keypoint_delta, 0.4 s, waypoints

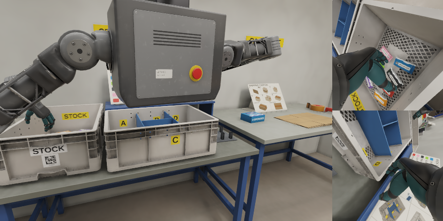R 196 204 1214, -1 76 65, -91 27 -33, 70, tips 15 4 125, 24 89 125, 6 90 126, -10 40 66. L -644 292 803, -42 87 27, -90 -42 -6, 78, tips 15 0 125, 21 -93 125, 4 -94 125, -12 -94 122. Base. Camera 497, 0 25 97, 100 -1 0

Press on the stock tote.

R500500500t500500500i500501501m500500500r500500500 L496508512514512503501507447t500500500i500500500m500500500r500499500 B500500500
